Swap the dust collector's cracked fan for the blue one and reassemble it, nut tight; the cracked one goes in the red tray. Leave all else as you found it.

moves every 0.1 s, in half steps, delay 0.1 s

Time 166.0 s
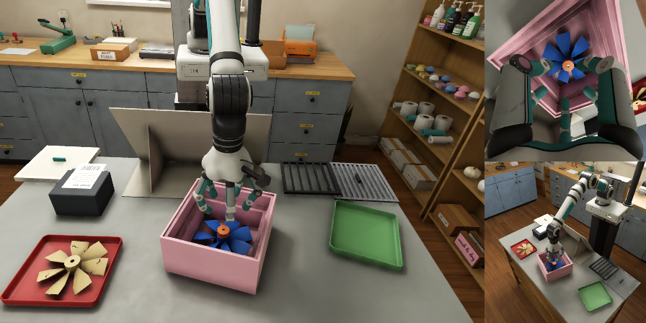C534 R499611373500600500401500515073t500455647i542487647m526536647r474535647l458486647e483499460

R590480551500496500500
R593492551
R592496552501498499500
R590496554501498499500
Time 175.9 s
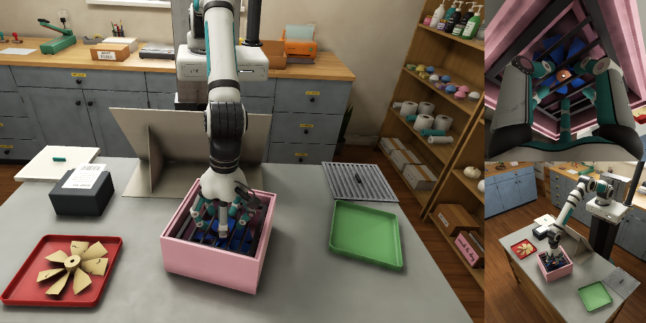C534 R495626371499600495403500526065t500460646i535488646m524533647r476533646l464488646e483504457

hold
R496498504
R497502503501500501500
R499504501504500502500
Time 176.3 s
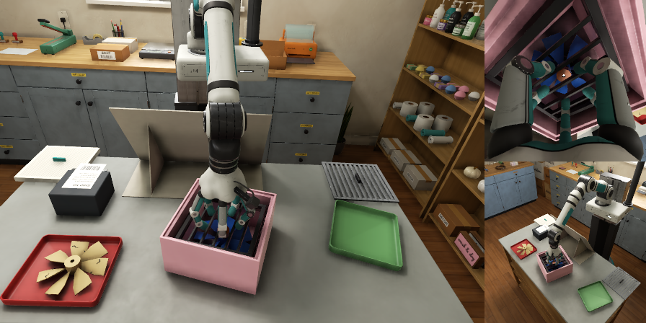C534 R495627372499600495403500526065t500460646i535488646m524533647r477533646l464488646e483504457

R499506501505500503500
R499506501505500503500
R499506501504500502500
R500506500
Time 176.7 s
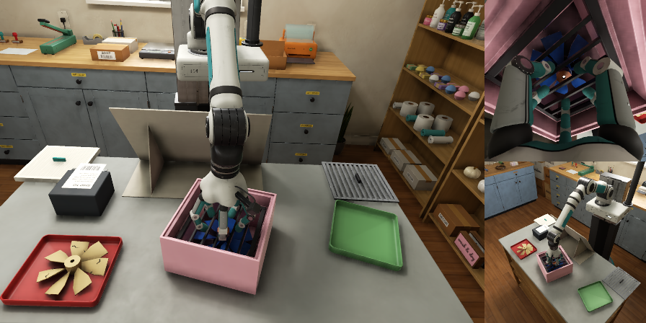C534 R495629372497600499403497526065t500460646i535488646m524533647r477533646l464488646e484507455

R500504500
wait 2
Rt500504499i499502500m498494499r502495499
R499496501t500501500i500501500m499498500r501498500l500501500
Rt500499500i501500500m500501500r500501500l499500500
R499496501
Rt500499500i501500500m501500500r499501500l498500500
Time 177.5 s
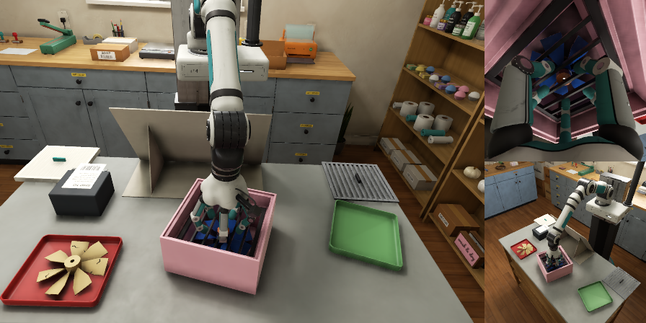C534 R495629371497600500403497526068t500459647i535487646m524534647r476535647l464488646e484508455

Rt500499500i502500500m501500500
Rt500497500i504499500m502502500r498502500l496499500
Rt500497500i505499500m503503500r498502500l496499500
hold
R497496503t500502500i499502500m498497499r501497500l501501501
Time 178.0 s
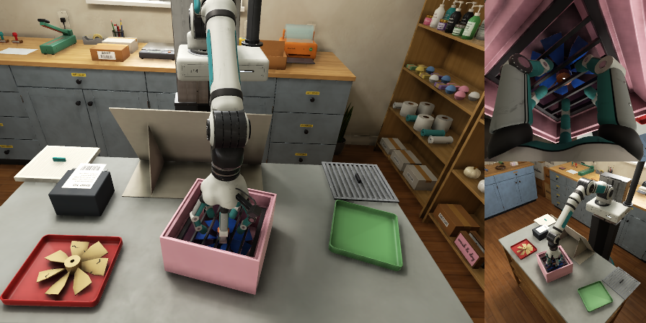C534 R495629371497600500403497526074t500456646i539486646m527537647r474537647l460487646e484508455

R497488503t500505500i496502500m496495499r502495500l503502501
R497474503
R499450501t500504500m497496500r503496500l503501500
R496430504t500505499i493503498m495494498r505493498l508502498
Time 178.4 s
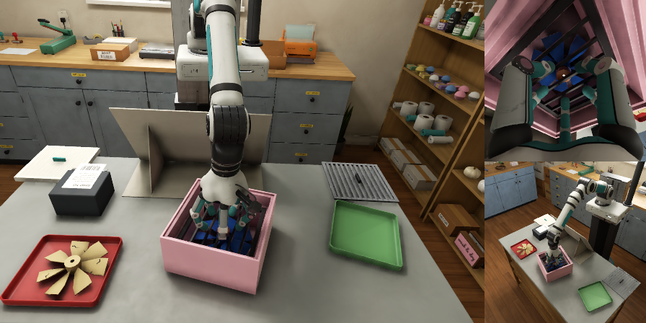C534 R495625371497600500403497526065t500460646i537488646m524533646r476533647l462488647e484507456

R481420509500498500500t500512496i484506494m490486494r510486494l517505494
R461422513t500501500i500501500m500499500r501499500l501500500
R432446520t500496501i506498502m503504502r497504502l495498502
R408472528500498500500l491497503
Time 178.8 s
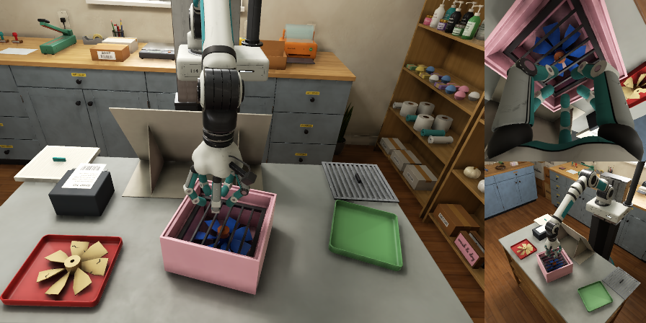C534 R490609373497600499403497525048t500467645i529491644m519525644r482525644l471490644e481497461

R399488531501496499500t500497501
R399494531
R397498532501496501500
R397498532500496500500
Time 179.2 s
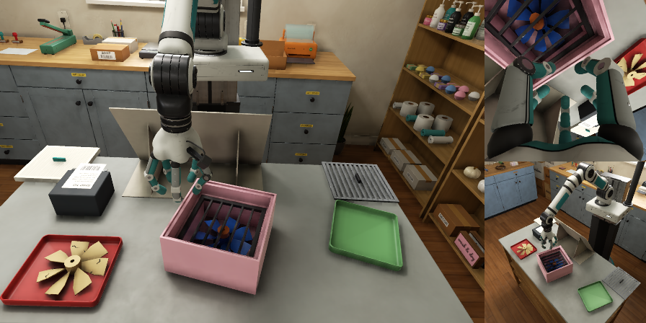C534 R468607380497600500403498522060t500462647i536488646m522531646r478530647l464488646e472490466

R399500531500496500500
R399498531500496500500
R400498532500496500500
R400498532500496500500
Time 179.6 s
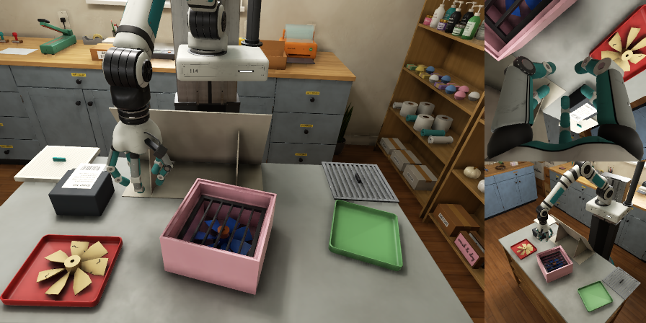C534 R445607386498600499402498519060t500462647i536488646m522531646r478530647l464488646e462487469

R400498532501496501500
R400500532501496501500
R400500532500496500500
R400498532500496500500
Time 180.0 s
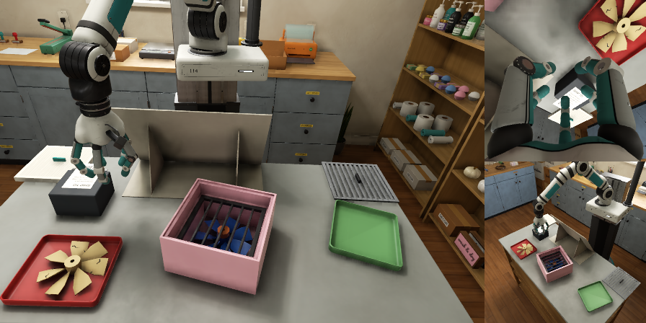C534 R423607393498600500401498516060t500462647i536488646m522531646r478530647l464488646e452486472

R400498532500496500500
R402498534500494500500
R404498539
R408498547500496500500
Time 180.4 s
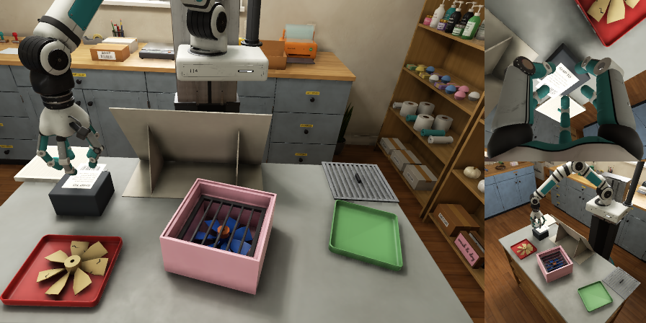C534 R401607400499600499401499512060t500462647i536488646m522531646r478530647l464488646e442487475

R412498554500496500500
R417498560501496501500
R424500568501496501500
R429498576500496500500
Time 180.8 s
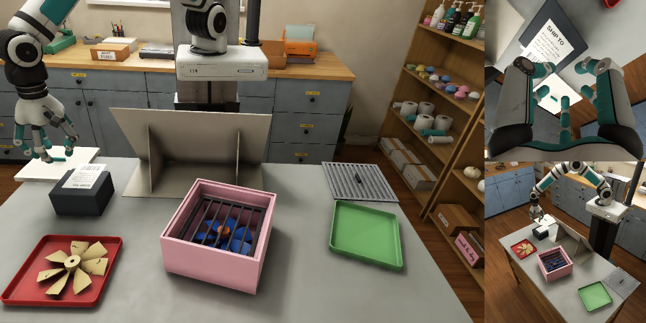C534 R382607412499600500400499509060t500462647i536488646m522531646r478530647l464488646e433488480

R437498583500496500500
R444500587500496500500
R449506590500496500500
R453518589500496500500
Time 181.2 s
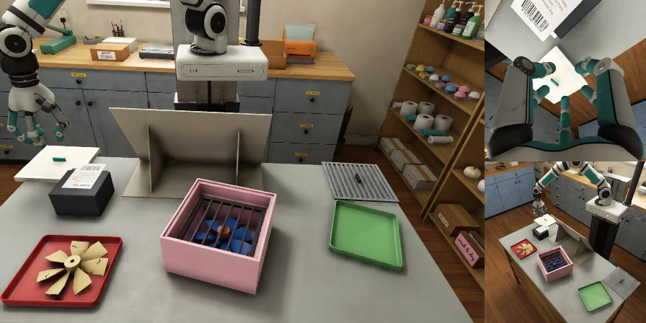C534 R368608430500600499400500506060t500462647i536488646m522531646r478530647l464488646e427485488

R460538581501496501500
R464558571503496500500
R475574554501496499500
R482580534500496500500
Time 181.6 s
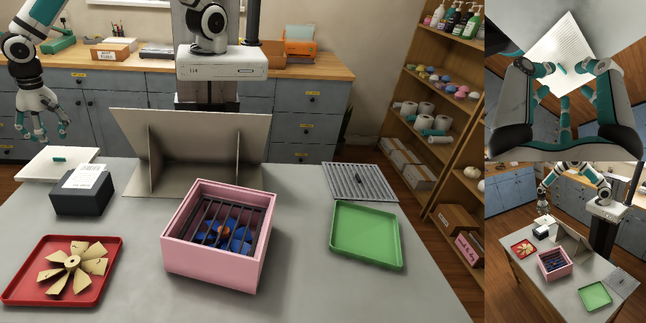C534 R359618447501600500400501503060t500462647i536488646m522531646r478530647l464488646e420487493

R492570518
R499554508
R504532504
R503514503
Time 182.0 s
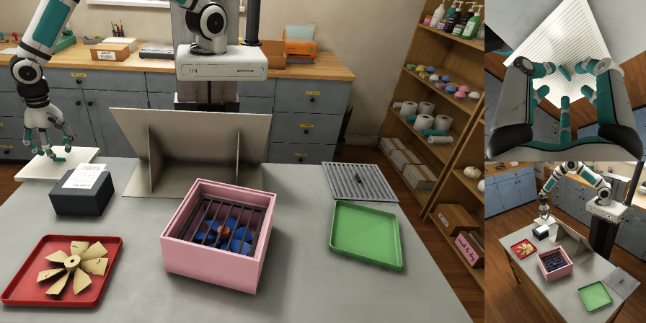C534 R357633450501600500400501501060t500462647i536488646m522531646r478530647l464488646e413495491

R501504501
R501500501
hold
hold
hold
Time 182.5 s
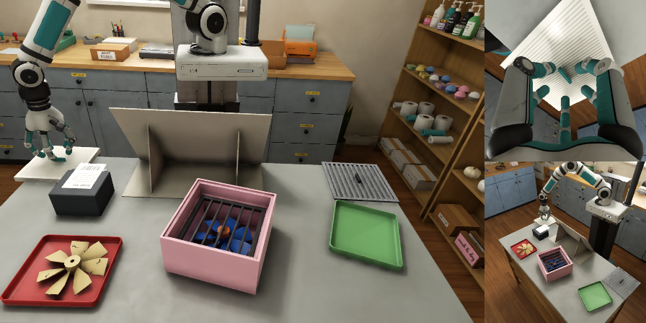C534 R357634450500600500400500501060t500462647i536488646m522531646r478530647l464488646e413496491

hold
R501498501500498500500
R504498502
hold
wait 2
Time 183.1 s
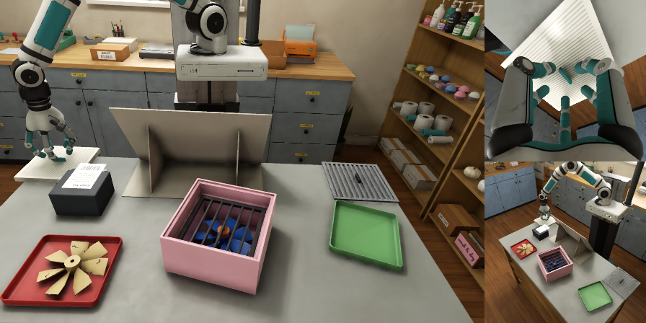C534 R358634450500600500400500500060t500462647i536488646m522531646r478530647l464488646e413496491

R501506501t500503500i497501500m498498500r502497500l503501500
R503516503t500505500i496501500m497496500r503496500l504502500
R503526503499502501500t500505500r503496500l504502500
R501526501t500505500i496501500m497496500r503496500l504502500
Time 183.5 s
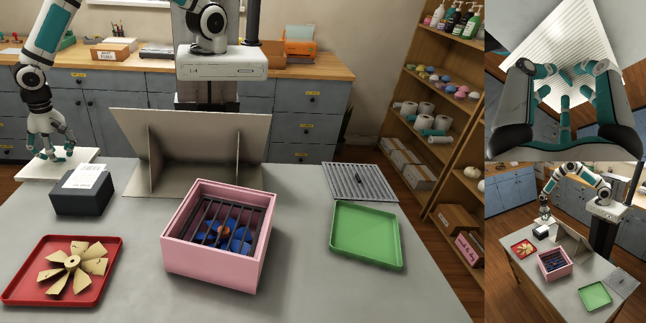C534 R358637450500600500400500501053t500465647i534489646m520528646r480528647l467489647e412497490

R503520500t500505500i496501500m497496500r503496500l505501500
R503510500500500500500t500505500i496501500r503496500l505501500
R501502501t500505500i496501500m497496500r503496500l505501500
Rt500505500i496502500m497496500r503496500l505502500
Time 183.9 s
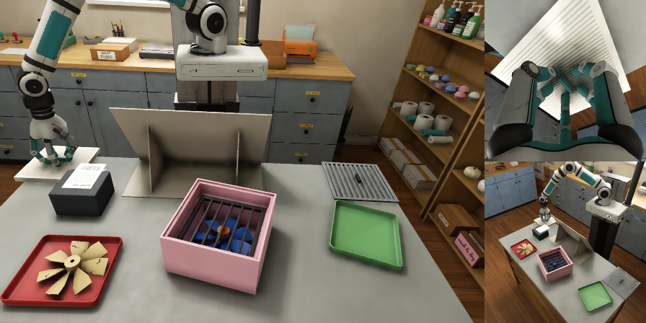C534 R358641450500600500400500501042t500471647i529490646m517524646r483523647l472491647e411500489

Rt500505500i496502500m497496500r503496500l505502500
Rt500505500i496502500m497496500r503496500l505502500
Rt500505500i496501500m497496500r503495500l505502500
Rt500505500i496501500m497496500r503495500l505502500
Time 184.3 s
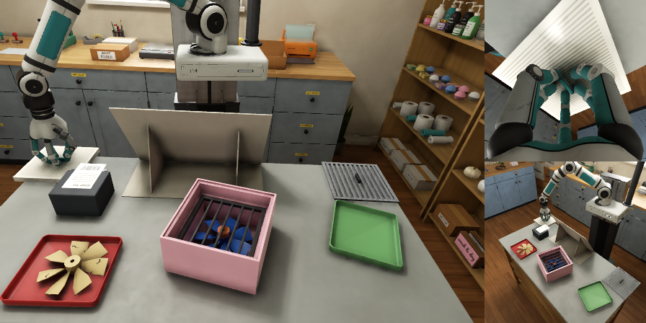C534 R358641450500600500400500501031t500477647i525492646m514520647r486519647l477493647e410500489

Rt500505500i496501500m497496500r503495500l505502500
Rt500505500i496501500m497496500r504495500l505501500
Rt500506500i496501500m497496500r504495500l505501500
Rt500502500i495501500m497496500r504495500l505502500
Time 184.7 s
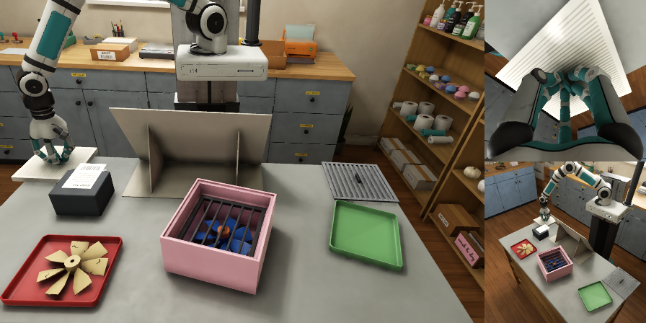C534 R358641450500600500400500501019t500483647i520493647m511515647r490513647l483495647e410500489

Rt500500499i495502500m500499500r501499499l505502500
Ri495502500m500500499l506502500
Ri495502500l506502500
Ri495502500l506502500
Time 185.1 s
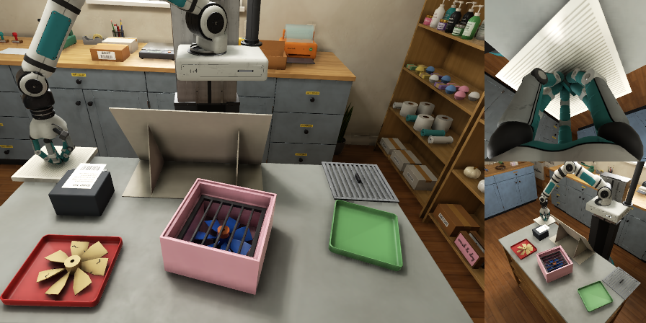C534 R358641450500600500400500501018t500482647i515495647m511514647r490512647l489497647e410500489

Ri495502500l507502502
Ri495502500
Ri494502500l501500498
Rt500503499i495501497m497497498r502497498l506502496
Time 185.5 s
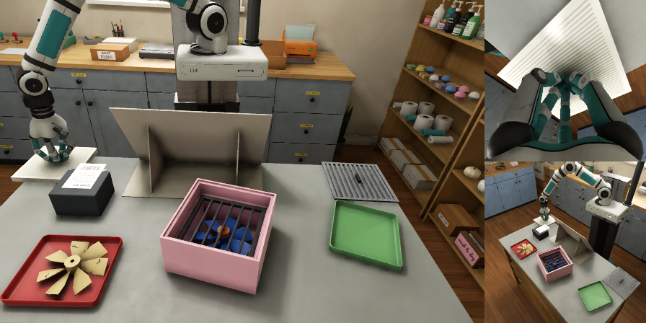C534 R358640450500600500400500501019t500483647i511497648m512515647r491512647l493498651e411500489

Rt500506498i491502494m494493496r505493496l511503493
Rt500508495i487503490m492490493r508490493l517505490
Rt500508496m492491494r507490493
Ri487503492m492493495
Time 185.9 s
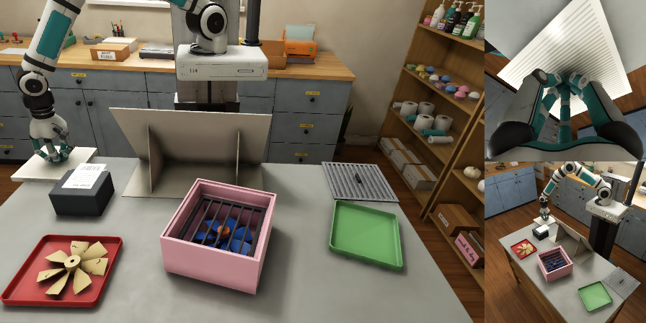C534 R358641450500600500400500501013t500485646i511498647m511512645r493510645l494499649e411500489

Ri488503493r506491494
R500490500m492494495
R500474500i487502492l516504491
R503450500t500504498i491501495m494497498r504494497l512502494
R504426502i491500495m494497497
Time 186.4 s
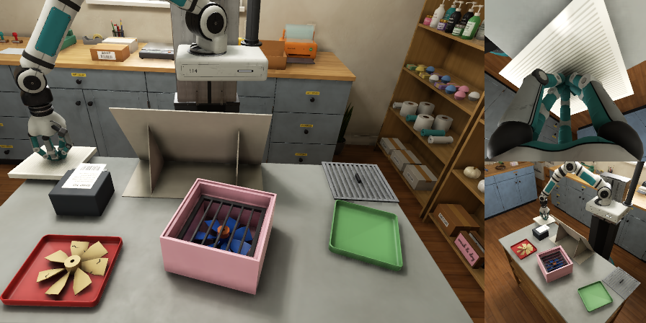C534 R358637450500600500400500501013t500485646i510498647m511512645r493510645l493499649e411499490

R504408496t500505497i490501494r506493495l514503492
R504398486t500506497i489501494m493495496r507491494l515503491
R508398469499502499500t500507496i488501493m492494495r508490493l517504490
R511404455
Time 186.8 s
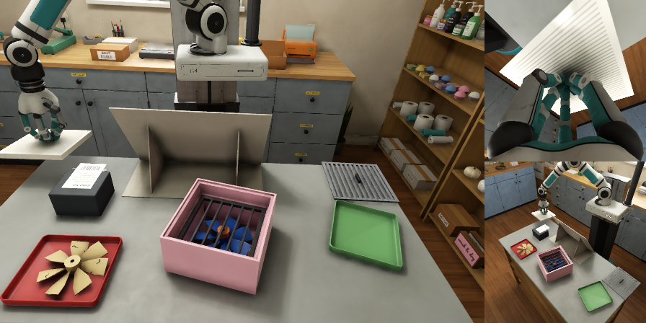C534 R358617448500600499400500502013t500485646i510498646m510512646r492510646l494498649e418488494

R514418437500502500500
R516434422500504500500i489501494
R520456408499504499500
R523476402499504499500
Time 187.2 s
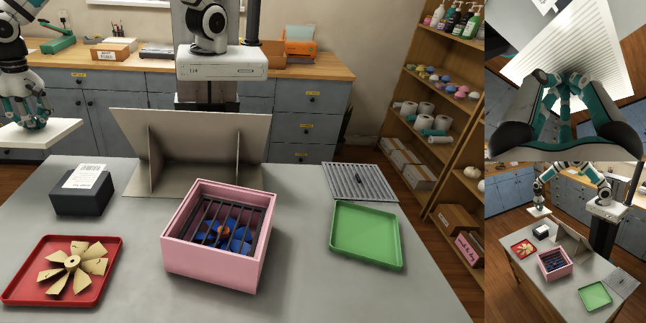C534 R361601432500600499400500504013t500485646i510498646m510512645r493510646l494498649e425484492

R526488400499506499500
R533496401
R545498406497504500500
R556498413496504498500i489500494m492495495r508490492
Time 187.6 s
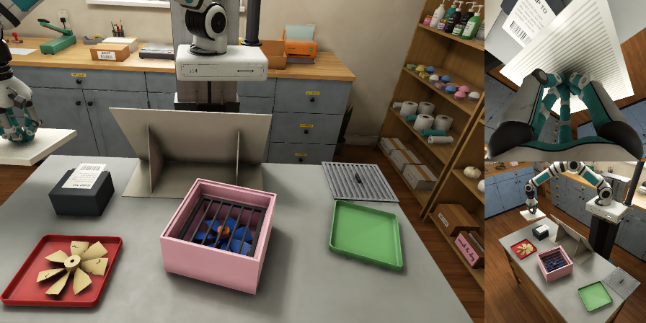C534 R368599410501600499400501507013t500485646i510498646m510512645r493510646l494498649e426491482

R570496422496504498500
R581496434497506500500
R591496449497506500500i490499495m492496496
R599496461497504500500
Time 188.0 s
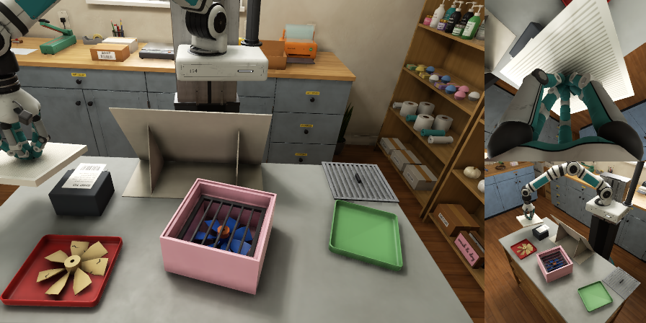C534 R383599393502600497401502511013t500485646i510498647m510512645r493510645l494498649e432494474

R604496472497504500500
R605496480497504497500i489499494l517503489
R606496484497504497500
R606498484499504499500
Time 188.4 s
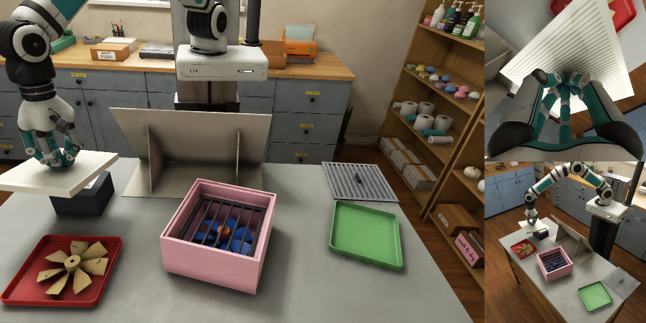C534 R406599387503600495401503515013t500485646i511497647m510512645r493510645l494498649e442490472

R607498485499504499500i490499495r509490492
R606496484499504499500
R604498485499504499500
R604498485497504497500
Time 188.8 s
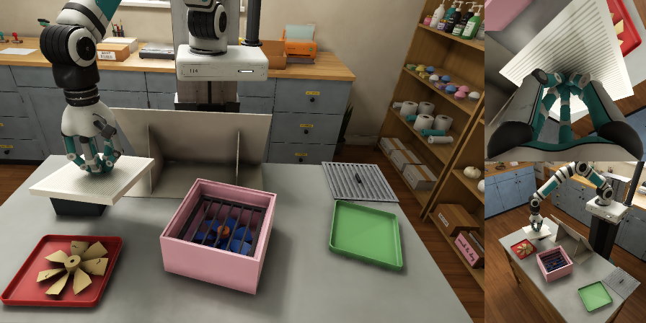C534 R430599383503600495402504518012t500485646i511497647m510511645r493510645l494498649e452486472

R607496485497504497500
R607498485499506499500
R604498485499506499500
R604498485499504499500
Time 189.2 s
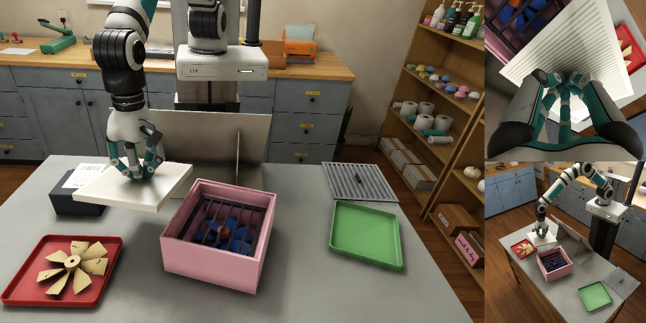C534 R453599379503600493402505522012t500485646i511497647m510511645r493510645l494498649e462485471

R604496485497504497500
R604496485
R604500485499502499500m492497497
R603504484499502499500
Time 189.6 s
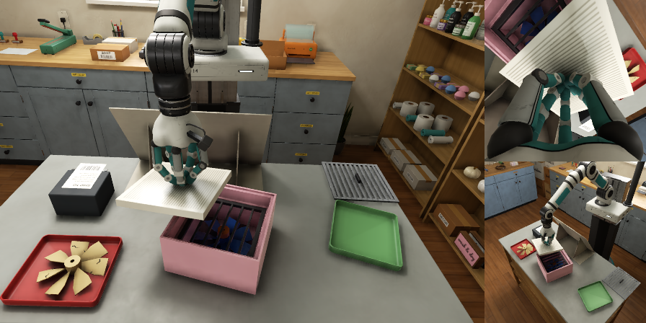C534 R477599375504600492403506524012t500485646i511497647m510511645r493510645l494498649e471485469

R597512483499502499500
R587524487499502499500
R556536494
R523542499
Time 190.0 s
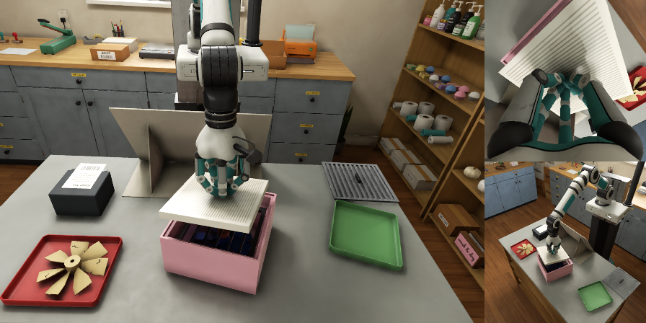C534 R497603371504600491404506526013t500485646i511497647m511512646r493510645l494498649e481490466

R504532502
R499514501
R497502503
R497500503
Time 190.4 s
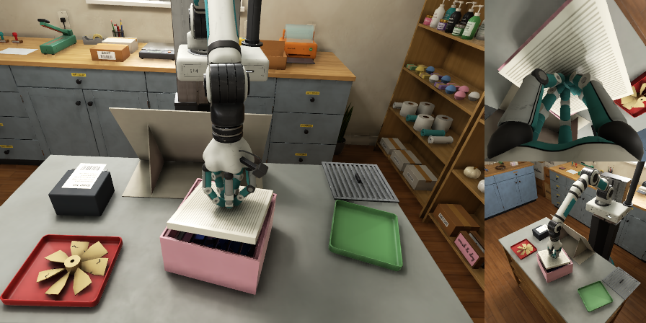C534 R499609371505600491404507526013t500485646i511497647m511512646r493510645l494498649e483494463

hold
R499498501
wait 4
R494498502
hold
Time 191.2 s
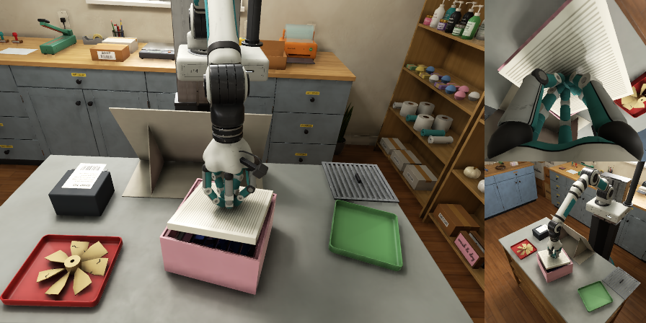C534 R499609371505599491404507526013t500485646i511497647m511512646r493510645l494498649e483494463

hold
R497496503t501507496r509490491l518502489
hold
R497498503501500501500
R499502501510498502500
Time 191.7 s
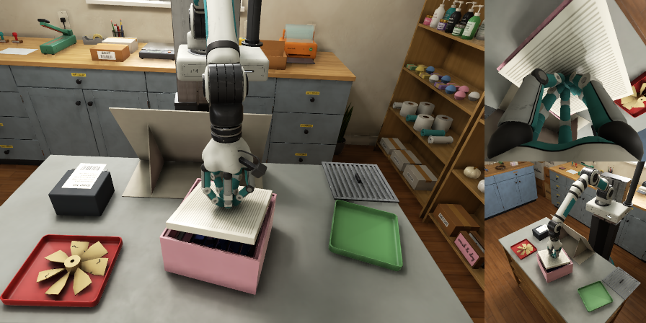C534 R498609371505600491404507526012t500485646i511497647m511512646r493510645l494498649e482494463

R500506500517496501500
R500508500513496499500
R499508501t501507496m491498497
R497508503
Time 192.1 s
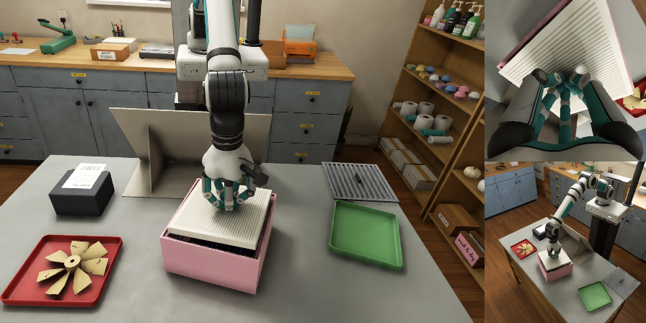C534 R499611371504600500403504524012t500485646i511497647m511512646r493509645l494498649e483499460

R497508503
R497504505
R494500508
R492498509
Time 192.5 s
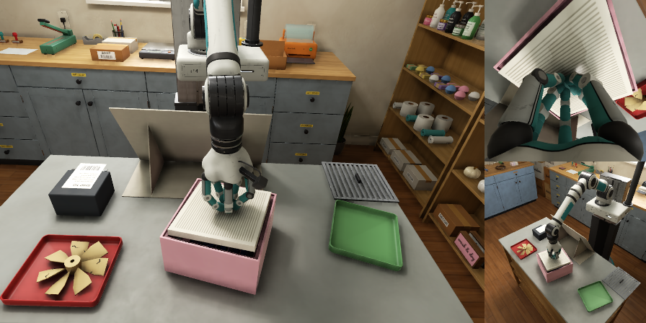C534 R498613372504600500403504524012t500485646i511497647m510512646r493509645l494498649e483499459

R495500507
R497504505504500502500
R497508503508500506500
R499510501511500506500
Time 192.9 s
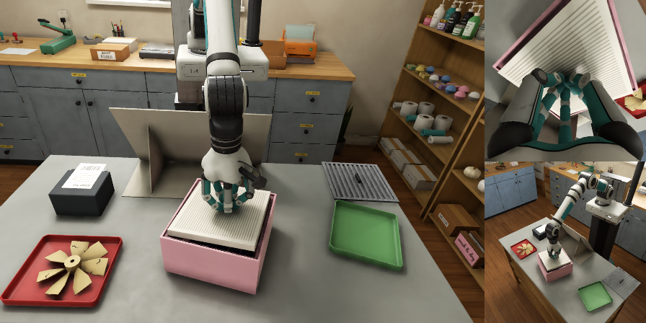C534 R498613372503600501403503524012t500485646i511497647m511511646r493509644l494497649e483499459

R499510501510500505500
R500508500507500505500
R500508500
R500508500
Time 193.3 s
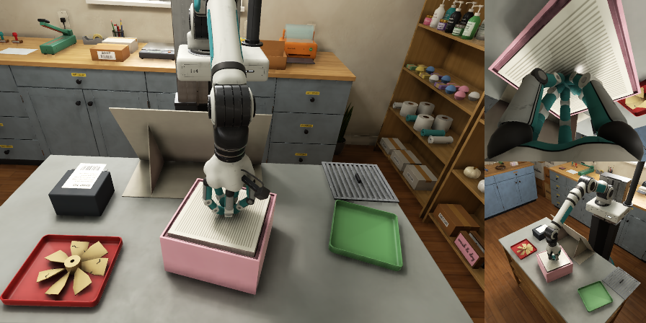C534 R498616371499600507403498524012t500485646i511497647m511511646r493509644l494497649e484505457

R500508500t501508496i488500494r508491493l518504489
R499508501
R499508501
R499508501
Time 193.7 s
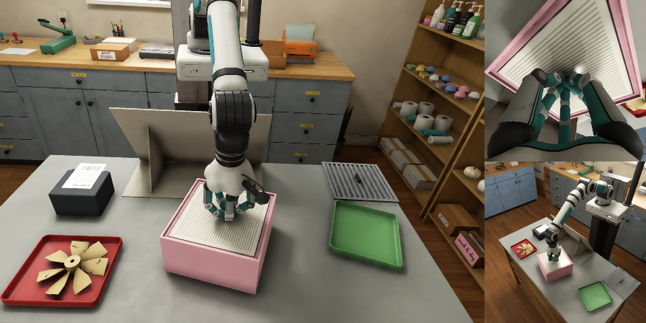C534 R499618371499600507403497524012t500485646i511497647m510511646r493509645l494498649e484507456

R499506501
R499506501t501507496i489500495
R497508503t501507496r509491493l519503489
R497508503t501507496
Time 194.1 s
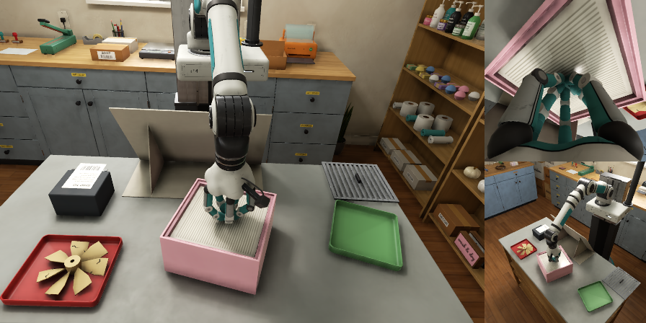C534 R499620371499600507403497524012t500485646i511497647m510512646r493509645l494498649e485508455

R497508503t501507496r509491492
R499504501t501507496
R499500501t501507496
R499498501t501507496i489499494
Rt501507496
